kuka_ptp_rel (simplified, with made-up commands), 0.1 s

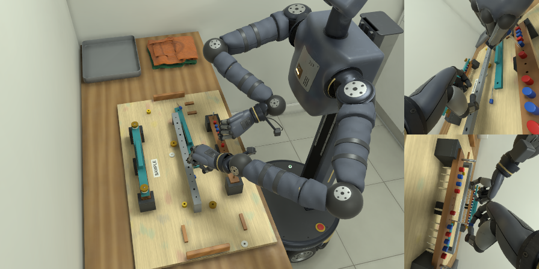R joints 79 -1 -109 118 16 -114 50, 431 40 138, 61 -56 -56, 70 71 4, 1, tips 19 34 106, 19 56 108, 7 45 63, -10 43 55, -22 41 51. L joints 68 61 -90 111 63 -16 -3, 543 143 102, 38 -22 -90, -44 81 -38, 9, tips 17 -30 107, 18 -64 108, 6 -43 74, -10 -40 66, -21 -40 59. Torso joints 687. Base. Camera 721 911 1143, -16 -65 -75, -97 23 1

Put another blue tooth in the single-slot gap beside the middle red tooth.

R: PTP_REL {A1 -0.13, A2 0.01, A3 -0.19, A4 -0.11, A5 -0.16, A6 0.10, A7 0.09}
R: GRIP(0.0)
L: GRIP(8.8)
